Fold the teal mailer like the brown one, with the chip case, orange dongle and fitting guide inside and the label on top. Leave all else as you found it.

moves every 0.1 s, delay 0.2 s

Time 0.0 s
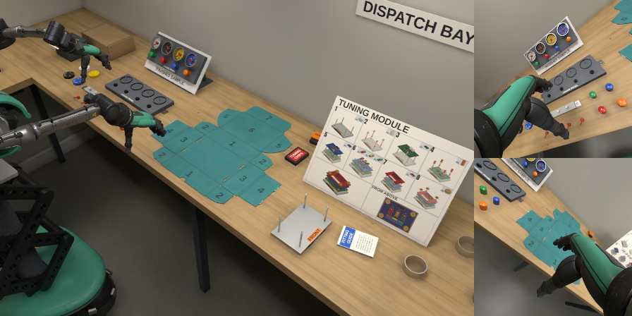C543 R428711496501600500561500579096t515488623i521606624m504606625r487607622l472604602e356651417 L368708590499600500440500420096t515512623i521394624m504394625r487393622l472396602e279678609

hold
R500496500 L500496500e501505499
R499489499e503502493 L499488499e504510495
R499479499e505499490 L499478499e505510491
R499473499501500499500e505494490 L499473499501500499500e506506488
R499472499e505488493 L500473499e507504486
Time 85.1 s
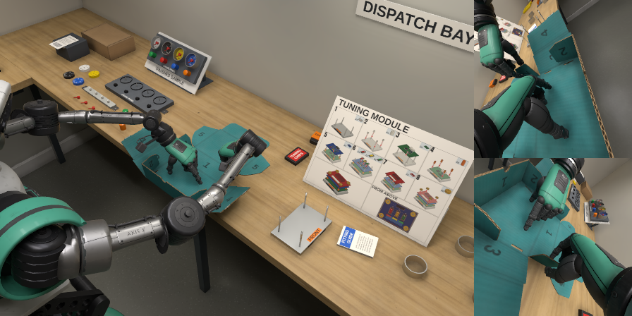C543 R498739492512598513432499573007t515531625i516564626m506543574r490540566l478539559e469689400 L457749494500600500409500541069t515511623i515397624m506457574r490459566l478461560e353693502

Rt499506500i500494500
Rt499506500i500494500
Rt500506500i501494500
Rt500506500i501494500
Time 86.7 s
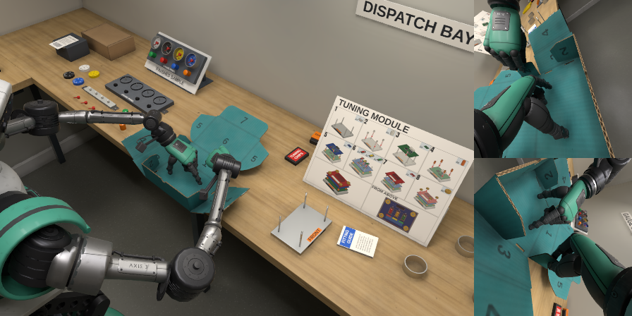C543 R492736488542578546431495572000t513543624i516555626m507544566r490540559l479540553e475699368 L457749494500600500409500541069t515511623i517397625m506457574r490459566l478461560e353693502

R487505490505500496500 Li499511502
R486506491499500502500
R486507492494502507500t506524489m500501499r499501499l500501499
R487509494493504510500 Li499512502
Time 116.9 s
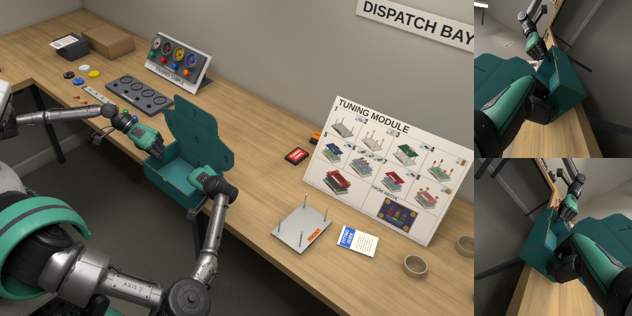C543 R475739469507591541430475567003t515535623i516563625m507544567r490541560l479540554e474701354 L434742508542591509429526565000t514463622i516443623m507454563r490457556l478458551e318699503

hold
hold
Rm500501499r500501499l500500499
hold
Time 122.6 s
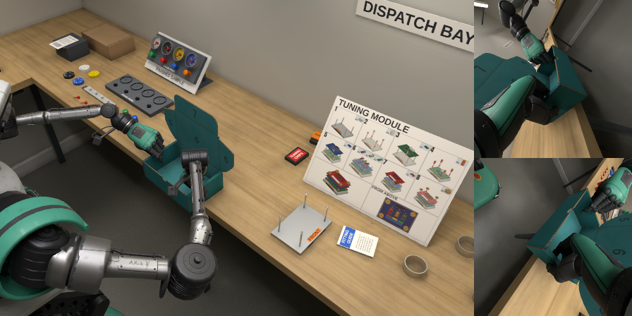C543 R475741470543590507431528567000t516538622i516558623m506546563r490542556l478542551e477694369 L434742508542591509429526565000t514463622i516443623m507454563r490457556l478458551e318699503

R501499501502500503500
R502495501506500506500
R502492500510500510500
R502492500513500514500
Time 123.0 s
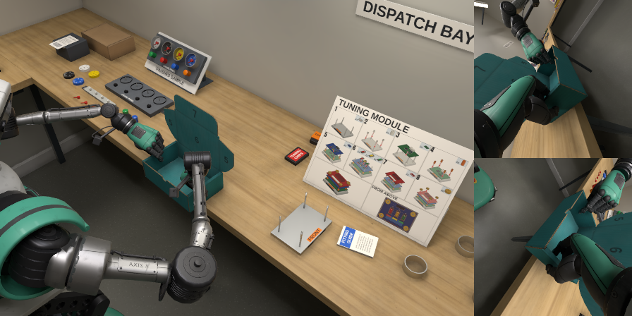C543 R475741470539591511430522568002t516536623i518560623m507545563r490542556l478542551e477695367 L434742508542591509429526565000t514463622i516443623m507454563r490457556l478458551e318699503

R503496499514500516500
R504499498515500516500t500503499i500499500
R504500498515500516500i500498500
R504500499512500513500i500497500
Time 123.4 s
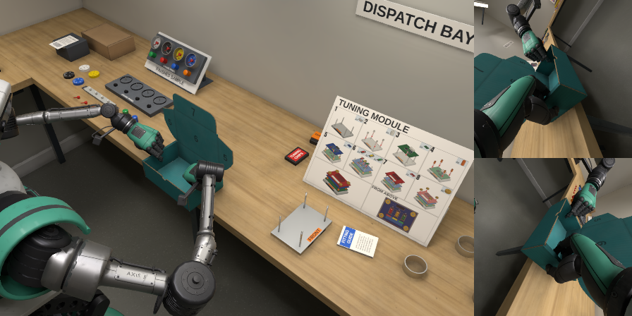C543 R475739470518593531428491569001t516536623i518559623m507545563r490542556l478542551e476697359 L434742508542591509429526565000t514463622i516443623m507454562r490457556l478458551e318699503

R503501500509500509500t499496501i497508502m500499511r500498510l500497509
R502501501505500505500t500507499i499497499m500499510r500498509l500497508
Rt501519493i501484493m500499505r500499505l500499504
Rt503531486i504471486m500500497r500500497l501501498
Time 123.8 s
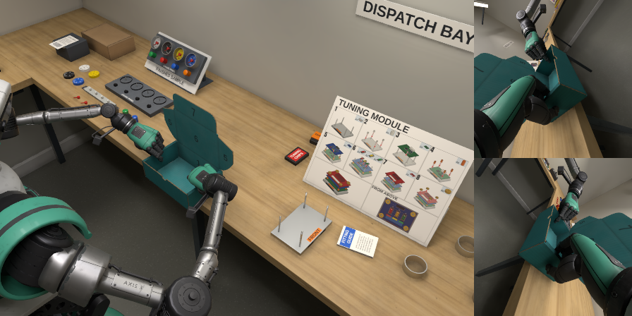C543 R475739470508591541430475567003t516535623i516563624m507543571r490540563l478539557e474700354 L434742508542591509429526565000t514463622i516443623m507454563r490457556l478458551e318699503

Ri504476488m500500497r500500497
Ri504476488m500500497r500500497l501501498
Rm500500497r500500497l500500498
Rl500500498
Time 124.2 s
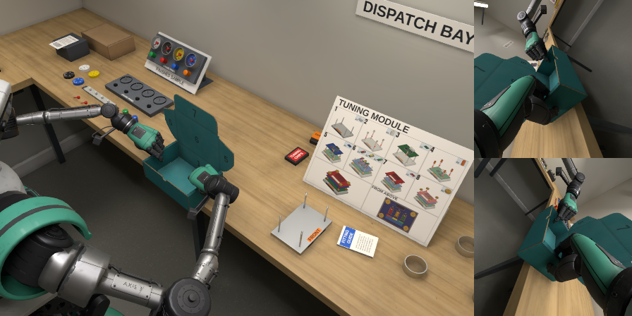C543 R476739470507591542430475567000t516539622i517558623m507544569r490541561l479540555e474701354 L434742508542591509429526565000t514463622i516443623m507454563r490457556l478458551e318699503

Rm500500497r500501497l500500498
hold
Rm500501497r499501498l500501498
hold
Rt503522490i503481491r499501499 L499508499t502490497i502511496
Rt503518493i502484494r500501499l500501499 L499506499
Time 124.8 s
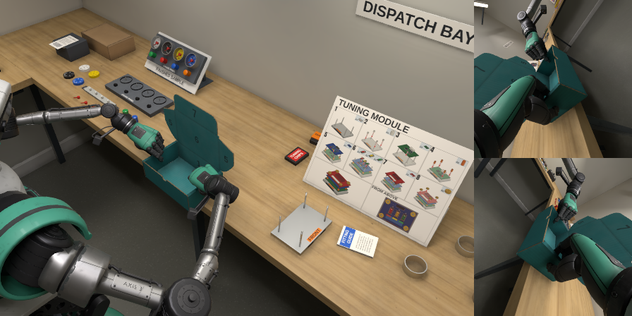C543 R476739470507591542430475567000t516539622i517558623m507544563r490542557l478541552e474701354 L434742508541591509429526565000t514463622i516443623m507454563r490457556l478458551e318699503

R501501504t502515494i500487495 L502503502t502491498i502510497
R505500508t499514495i497489496r500501499 L506501506
R511500515t500513495i499490496 L512500513
R518500521t502512496i501491497 L518500519
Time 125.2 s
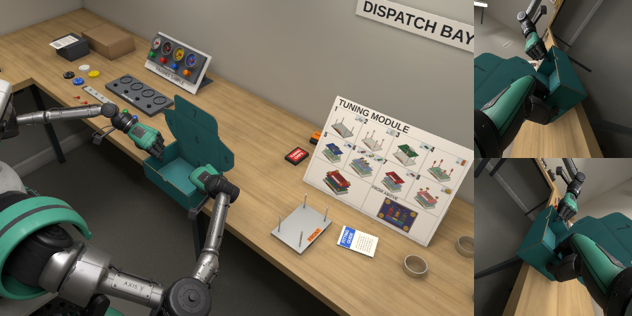C543 R477739471507591541430475567000t516538623i517558623m507545563r490542556l478542551e474701355 L435741509541591508429526565000t514463623i517443624m507455563r490457556l478458551e319699503

R522500525500499500500t502511496i501492497 L522501522
R523500526i501493497e500498533 L523501523500499500500
R521501524t502510497 L521501522
R519502522i501493498 L519501520
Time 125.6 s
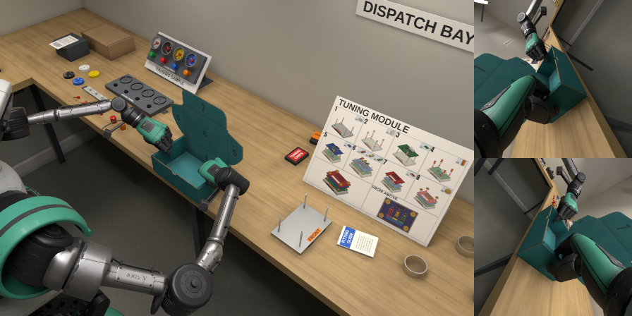C543 R485739480507591541430475567000t516538623i516558623m507545563r490543556l478542551e474702367 L443741517541591508429526565000t514463623i517443624m507455563r490457556l478458551e329700504

R514504517 L514501514e521495501
R507509509 L508501508t501492497i501509496
R502514504 L504501503
R500518501 L502501500
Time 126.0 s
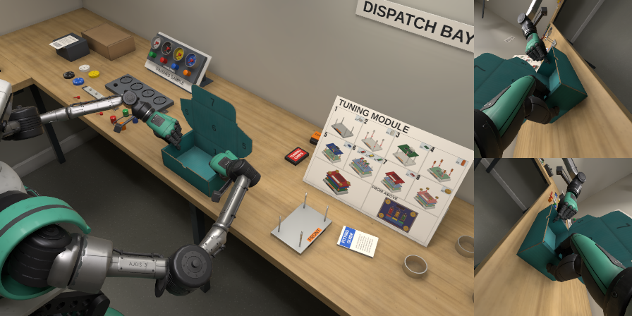C543 R490739486506591542430474566000t515539623i516559624m507545563r490543556l478542551e473701376 L448741523541591509428526565000t514463623i517443624m507455563r490457556l478458551e337699504

R500519501t503507498
R500520501t501507497
R500521501498499500500
hold
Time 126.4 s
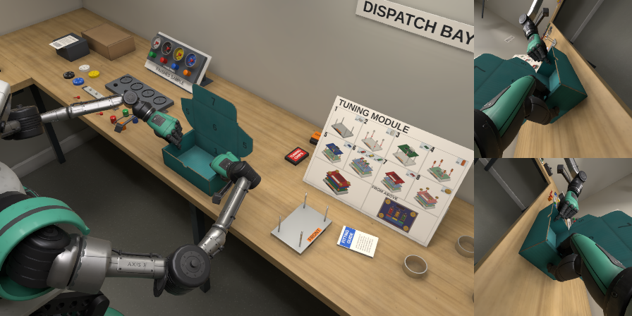C543 R491741486507590543430474566000t515539622i516559624m507545562r490543556l478542551e473702376 L448741523541591509428526565000t514464623i517444624m507455563r490457556l478458551e338699503

hold
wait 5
R500516500
R500512500 L502500501
R500505501 L502499500
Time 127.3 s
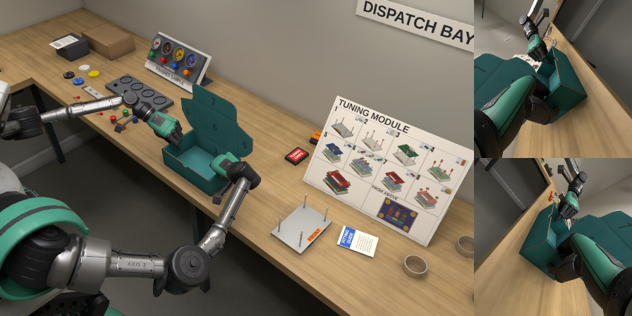C543 R490741486507590543429474566000t514539622i516559624m507546562r490543556l478542551e473702376 L448741523541591509428526565000t514464623i517444624m507455563r490457556l478458551e338699503

R500499501t502506499i501495498 L502497500t501493498i501506498
R500497501t500502500i500498500m500501500 L501496500t500498499i500502499
R500495501t500500499i500501500 L501496500t500501500i500499500
R499495500t500499499m500501500 L500496499t500501500i500499500
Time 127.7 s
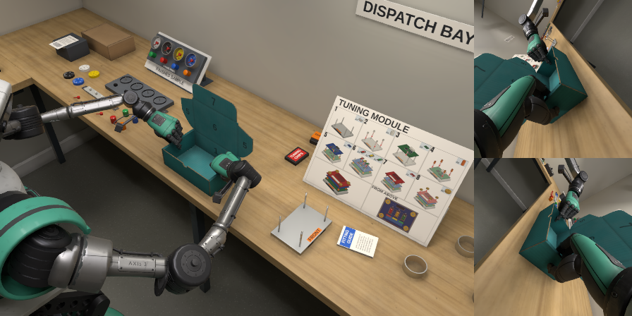C543 R491741486507591541429475566000t514538622i516559624m507545563r490543556l478542551e473701376 L449741523541591509428526565000t514464623i517444624m507455563r490457556l478458551e338699504

R499495499t500499500i500502500 L500495499t500501500i500498500
R499496499t500498500i500503500 L499495500t500501500i500497500
R500495500t500493501i500507501m500499501r500499501l500499501 L500495500t500506500i499493500m500500502r500501501l500501501
R500493500t501483501i500513501m500500504r500499502 L500493500t501514500i499486501r500501504
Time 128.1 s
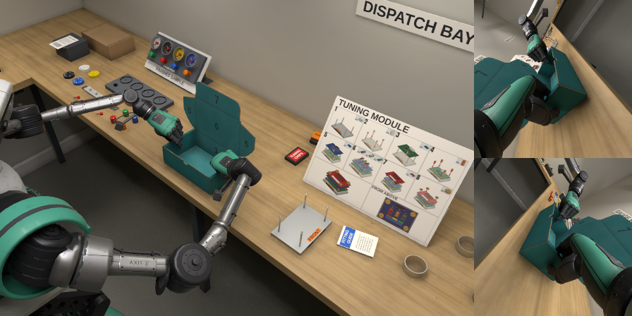C543 R491739486507591541429475566002t514536622i516561624m507546562r490543556l478542551e473701376 L449739523541591509428526565003t514467623i516442624m507455563r490457556l478458551e338698504

R500489500t501492502i499504501m500498507r500498506l501498505 L500489500t501505501i499495501m500501507l501502505
R500477500t501491501i499506500m500498507r500499505l501499503 L499477500t501507501i499492501m500502508r500501507
R500466500t500491501i499508500m499498507l501498506e507485498 L500467500t501508501i500491501m500501508l500501503
R500466499t500485500i500515500m499500502r500500502 L500466500t501515500i500484500r500501505l500500505
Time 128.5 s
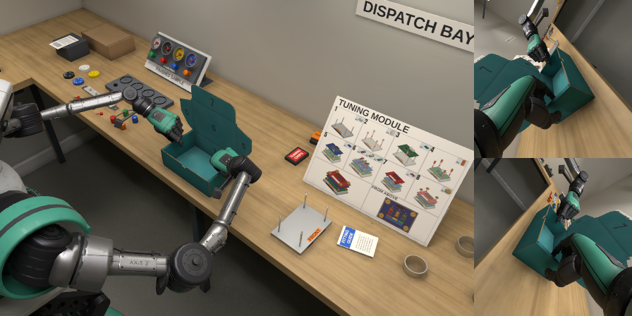C543 R490735486506591541429475566018t515524624i515570625m507544568r490541559l478540554e474699376 L449735523541591509428526565017t514476624i515432625m507456567r490458560l478460554e337696505

R500475499t500483500i500517500m500500503r500500502l500499504 L500475499t500518500i500482500m499500503
R500487500m500500502r500500502 L499487499t500513500
Ri500506500r500500502 Lm500500501
Rr500500502
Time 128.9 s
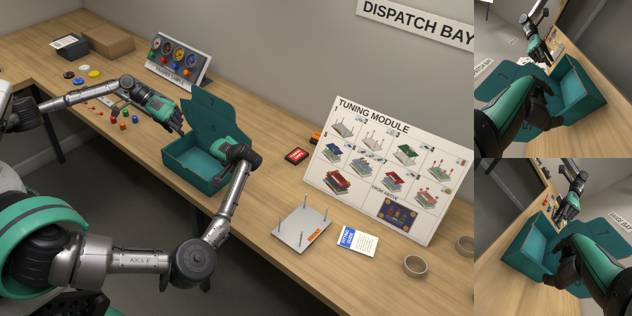C543 R490723486507591541429475566041t515509624i515586625m506543572r490541563l478539558e476695376 L449724523541591509428526565041t515491624i515414625m506457574r490460565l478461559e337692506

Rr500500502
hold
L500500500
R499500499
hold
R499500499
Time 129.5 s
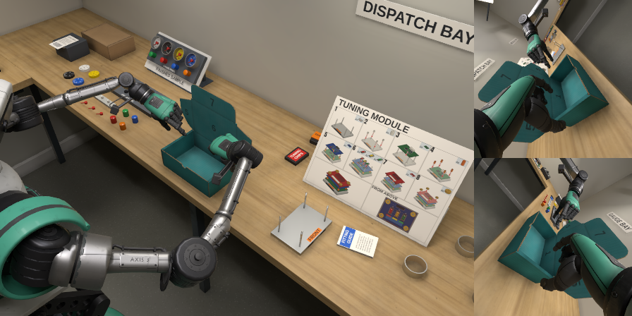C543 R491723486507591541429475566047t515505624i515589625m506543574r490541566l478539559e476695376 L449723523541591509428526565047t515496624i515411625m506456574r490460566l479461560e337692506

hold
hold
hold
R503499489499507502500t500495500i500504500 L491499499498492502500t500505500i500495500
R506498477497515504500 L481497497495484504500t500511500i500489500
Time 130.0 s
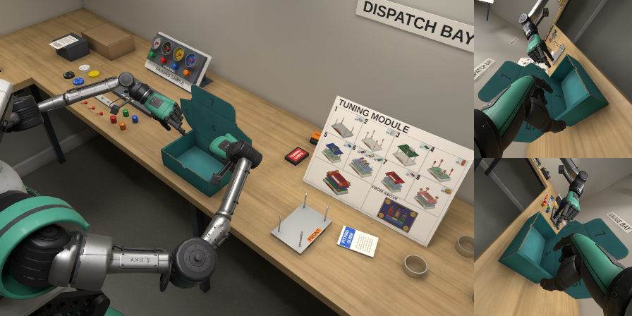C543 R490723486507591541429475566047t515505624i515589625m506543574r490541566l478539559e476695375 L449723523541591509428526565047t515496624i515411625m506456574r490460566l479461560e337692506

R510496460495526506500 L467494494492472507500t500514499i500489500
R512494448494533508500 L458492491490464509500i500491499
R514493441494538509500 L451491490489459510500e445475500
R515494441494539510500 L451491490488458510500
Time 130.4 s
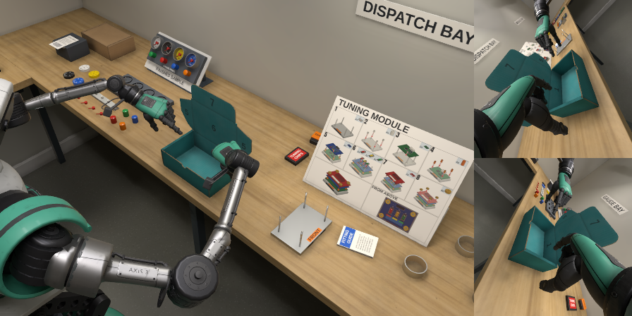C543 R494722472512594533456475586053t515500624i515593625m506543574r490541566l478539559e478692357 L437722522528595512409523534067t515509624i515398625m506456574r490460566l479461560e321689508

R516495442493539510500 L452492492487458510500
R517496443492539511500 L453494494487458510500
R517495443492539510500 L458494495489462510500
R517494442493539510500 L465494496491468508500
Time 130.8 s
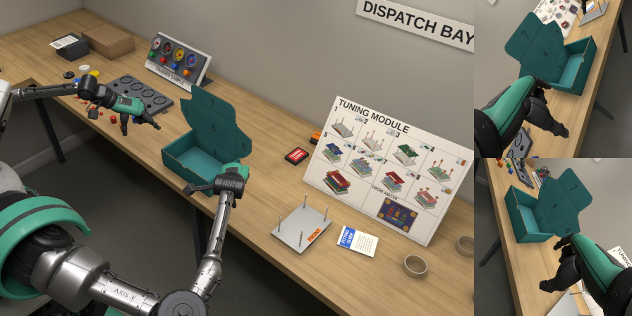C543 R501720447513597518510480598053t515500624i515593625m506543574r490541566l478539559e475681333 L416719518509599507404510475069t515511623i515396624m506456574r490460566l479461560e304681506

R518494442493539510500 L478496497494480506500
R518495444493538510500 L490498499496491503500
R515497454493532508500
R511497467495523506500 L500500500
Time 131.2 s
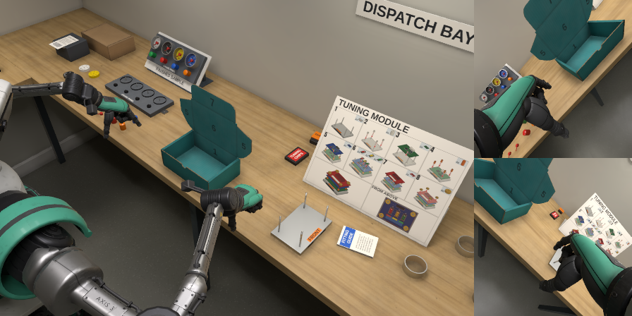C543 R507718424506600505560493579053t515500624i515593625m506543574r490541566l478539559e468668319 L406717517500600500415500447069t515511623i515396624m506456574r490460566l479461560e300678505

R506498483497512504500 L500500500500500501500
hold
hold
hold
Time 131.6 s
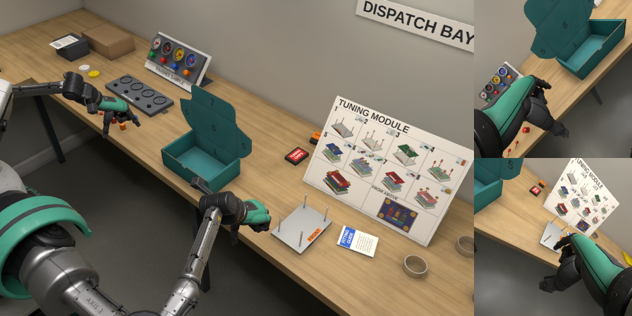C543 R509717414501600500576500565053t515500624i515593625m506543574r490541566l478539559e466664316 L406717517499600500416499446069t515511623i515396624m506456574r490460566l479461560e300678505

hold
hold
L500500499
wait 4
Li500499500
Lt500501500
Li500498499
Lt500501499
Lt500501500
hold
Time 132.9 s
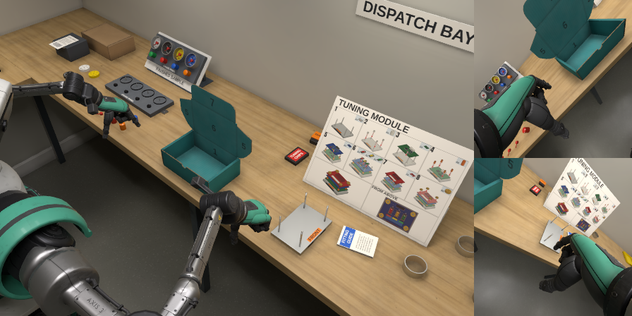C543 R509717415500600500576500565053t515500624i515593625m506543574r490541566l478539559e466665317 L406717517499600500416499446070t515511623i515397625m506456574r490460566l479461560e300679505

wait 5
B501498501
B502492502
B504484504
B505476505
